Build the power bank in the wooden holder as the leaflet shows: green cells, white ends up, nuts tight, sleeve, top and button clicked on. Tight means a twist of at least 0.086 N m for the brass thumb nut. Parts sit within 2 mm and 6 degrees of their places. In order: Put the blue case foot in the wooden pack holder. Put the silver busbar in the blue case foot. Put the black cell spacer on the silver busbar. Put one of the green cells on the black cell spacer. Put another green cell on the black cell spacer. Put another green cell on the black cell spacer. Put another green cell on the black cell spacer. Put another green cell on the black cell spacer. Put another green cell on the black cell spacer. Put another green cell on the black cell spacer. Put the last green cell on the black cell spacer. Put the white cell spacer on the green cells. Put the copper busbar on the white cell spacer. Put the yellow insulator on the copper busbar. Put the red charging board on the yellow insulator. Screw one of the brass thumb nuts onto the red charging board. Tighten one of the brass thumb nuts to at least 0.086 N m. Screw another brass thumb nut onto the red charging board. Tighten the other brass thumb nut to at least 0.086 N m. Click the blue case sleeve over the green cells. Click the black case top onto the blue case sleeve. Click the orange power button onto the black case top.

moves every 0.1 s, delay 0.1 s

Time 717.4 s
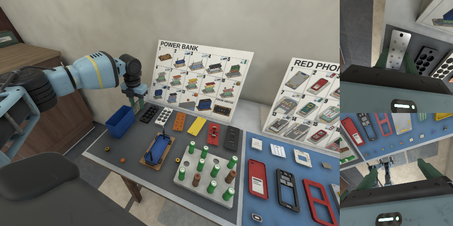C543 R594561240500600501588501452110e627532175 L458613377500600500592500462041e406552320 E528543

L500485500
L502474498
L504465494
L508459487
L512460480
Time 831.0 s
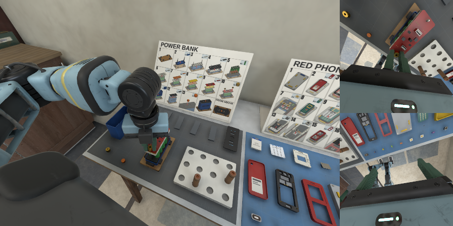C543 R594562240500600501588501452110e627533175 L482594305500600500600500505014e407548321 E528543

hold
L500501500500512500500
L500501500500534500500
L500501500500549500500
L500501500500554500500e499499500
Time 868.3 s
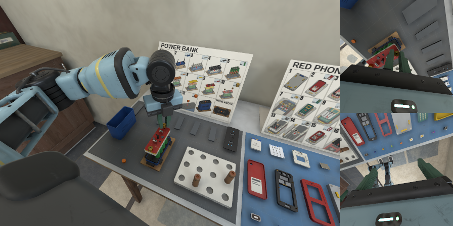C543 R594563240500600501588501452110e627533175 L492594328501600500594500535014e416554323 E528543

hold
hold
L500502500500504501500
L500502500500523501500
L499502500499543500500
L499502500499552500500e499497500
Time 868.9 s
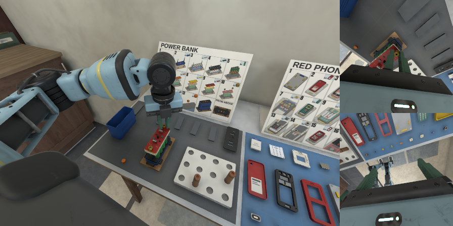C543 R594563240500600501588501452110e627533175 L492594328500600500599500512014e417554323 E528543

L500502500499554501500
L500502500499555501500
L500502500499555500500
L500502500499555500500e499498500
L500502500500555500500
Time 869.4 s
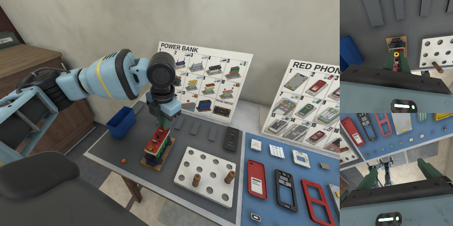C543 R594563240500600501588501452110e627533175 L492594328500600500564500423014e416554323 E528543

L500502500500555500500
L500502500499555500500
L501502499499555501500e500499500
L501502499499555501500
L500502499499555501500
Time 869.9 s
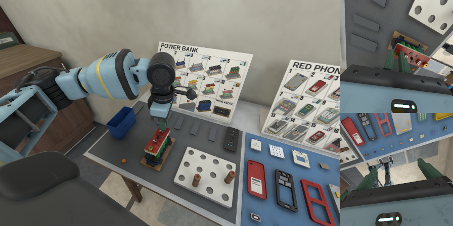C543 R594563241500600501588501452110e627533175 L492595328500600500467500405014e416553323 E528543

L500502499499555500500
L500502499499555500500e498498500
L500502499499555500500
L499502499499555501500
L499502499499554501500
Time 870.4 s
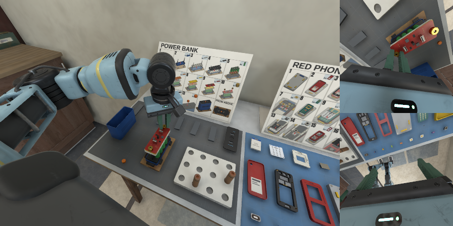C543 R594563240500600501588501452110e627533175 L492595328500600501402501478014e416552323 E528543

L499502499499555501500e498499500
L499502499499555501500
L499502499499555501500
L499502499499555501500e499498500
L499502499499555501500
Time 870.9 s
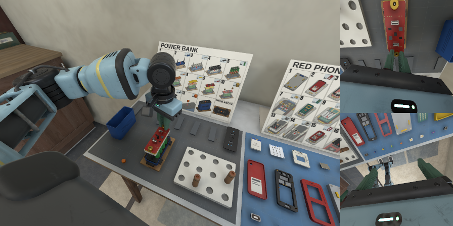C543 R594563240500600501588501452110e627533175 L492594328500600501431500572014e416552323 E528543

L499502499499551501500
L499502500499532500500
L499502500499512500500
hold
hold
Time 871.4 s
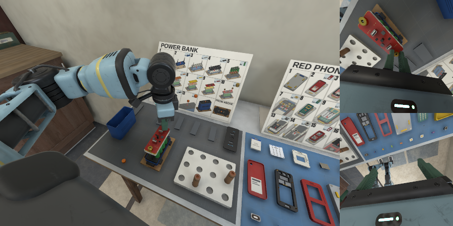C543 R594563240500600501588501452110e627533175 L492595328501600500483500599014e416552323 E528543

L499502500500500501514
L499502500500500501507
L499501500500500500500
hold
L500499500500496500500
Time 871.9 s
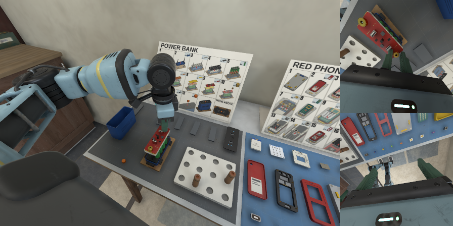C543 R594563240500600501588501452110e627533175 L492595328500600500483500599021e416552323 E528543

L500500500500477500500
L500500500500457500500e499500500
L500500500501449500500
L500500500501447500500
L500500500500446500500e500499500
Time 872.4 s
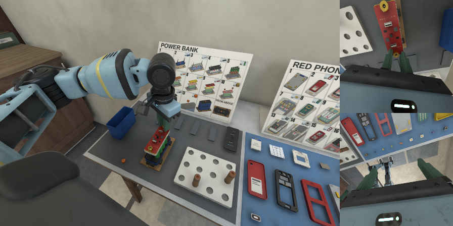C543 R594563240500600501588501452110e627533175 L492595328500600500428500569021e416552323 E528543

L500500500500446500500
L500500500501446500500
L500500500501446500500
L500500500501446500500e499500500
L500500500501447500500
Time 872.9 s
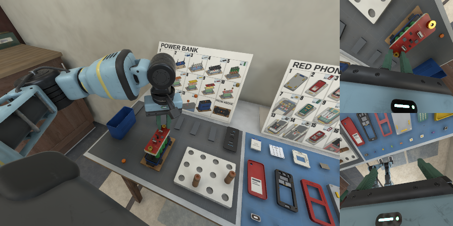C543 R594563240500600501588501452110e627533175 L492595328500600500403500475021e416553323 E528543

L500500500500447500500
L500500500500447500500e500500500
L500500500501446500500
L500500500501446500500
L500500499500446500500e499501500
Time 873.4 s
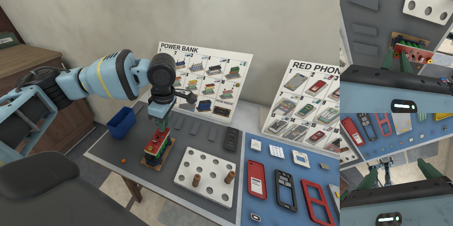C543 R594563240500600501588501452110e627533175 L492595328500600500469500405021e416553323 E528543

L500500500500446500500
L500500500501447500500
L500500500501446500500e499500500
L500500500501447499500
L500500500501447499500
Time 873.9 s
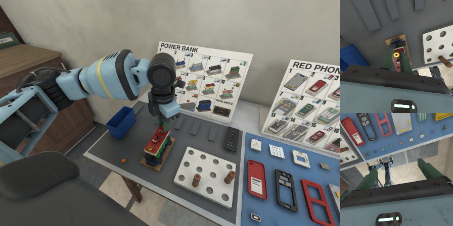C543 R594563240500600501588501452110e627533175 L492595328500600500565500424021e416553323 E528543

L500500500500446500500e500500500
L500500500500446500500
L500500500500446500500
L500500500500447500500
L501500500501446500500e500500500
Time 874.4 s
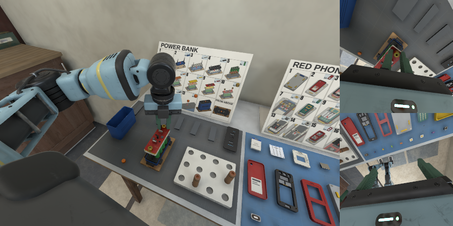C543 R594563240500600501588501452110e627533175 L492595328500600500599500514021e416554323 E528543

L501500500501446500500
L500500500501447500500
L500501500501450500500
L500500500500469499500e499499500
L500500500500489499500
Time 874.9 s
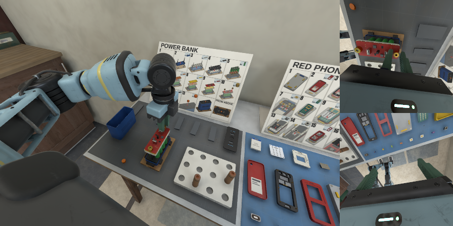C543 R594563240500600501588501452110e627533175 L492595328500600500546500589021e417555323 E528543

hold
L500500500500500500487
hold
hold
hold
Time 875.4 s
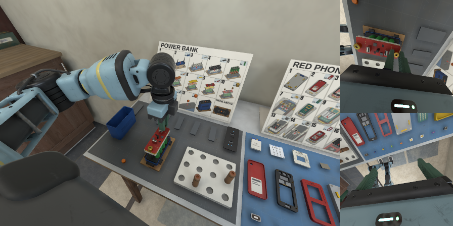C543 R594563240500600501588501452110e627533175 L492595328500600500542500591014e416554323 E528543

L500500500500504500500
L500500500500523500500
L500500500500543500500
L500500500500551501500
L500500500499553501500e501496501
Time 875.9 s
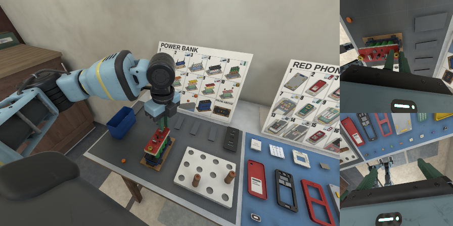C543 R594563240500600501588501452110e627533175 L492595328501600500576500564014e416555323 E528543

L500500500499554500500
L500500500499554500500
L500500500500554500500
L500500500500554500500
L500500500499553501500e499497500
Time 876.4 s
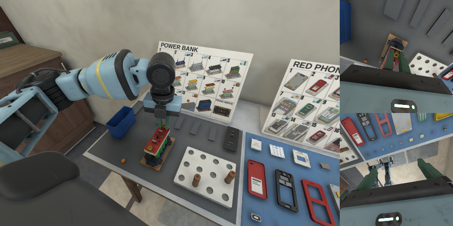C543 R594562240500600501588501452110e627533175 L492594328501600500595500469014e416554323 E528543

L500500500499554501500
L500500500500554500500
L500500500500554500500
L500500500499554500500e499498500
L500500500499554501500
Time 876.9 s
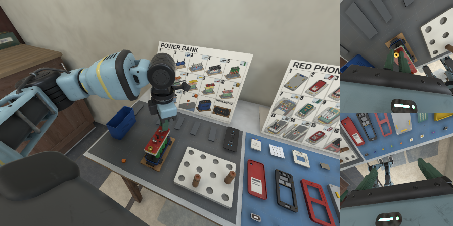C543 R594563240500600501588501452110e627533175 L492595328500600500524500403014e416554323 E528543

L499500500500553501500
L499500500500554500500e499497500
L500500500499553500500
L500500500499554500500
L500500500499554500500
